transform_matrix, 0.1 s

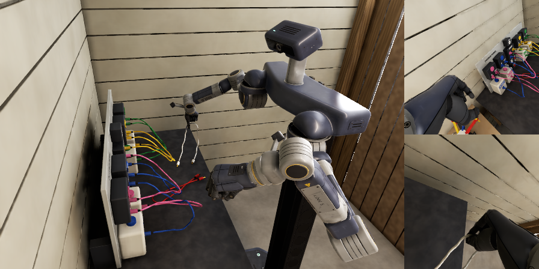R 272 -692 142, 2 7 -100, -35 -93 -7, 0, tips 14 41 125, 17 50 125, 6 45 63, -10 43 56, -22 41 51. L 407 341 512, 12 -25 -96, -88 43 -22, 12, tips 15 -28 124, 16 -66 125, 6 -44 75, -10 -40 66, -21 -39 59. Base. Camera 598 864 1014, -22 -83 -51, -97 24 2
right matrix: 0.936 -0.352 0.025 0.272 -0.352 -0.933 0.070 -0.692 -0.001 -0.074 -0.997 0.142; gripper: 0.000; thumb: 0.014 0.041 0.125; index: 0.017 0.050 0.125; middle: 0.006 0.045 0.063; ring: -0.010 0.043 0.056; little: -0.022 0.041 0.051
left matrix: -0.468 -0.876 0.116 0.407 -0.867 0.430 -0.251 0.341 0.170 -0.218 -0.961 0.512; gripper: 0.012; thumb: 0.015 -0.028 0.124; index: 0.016 -0.066 0.125; middle: 0.006 -0.044 0.075; ring: -0.010 -0.040 0.066; little: -0.021 -0.039 0.059
base: 0.000 0.000 0.000

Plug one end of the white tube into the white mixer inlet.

right matrix: 0.945 -0.327 0.017 0.268 -0.328 -0.944 0.046 -0.709 0.001 -0.049 -0.999 0.105; thumb: 0.016 0.055 0.120; index: 0.019 0.037 0.120; little: -0.021 0.041 0.051
left matrix: -0.468 -0.876 0.116 0.407 -0.867 0.430 -0.251 0.341 0.170 -0.218 -0.961 0.511; index: 0.015 -0.066 0.125
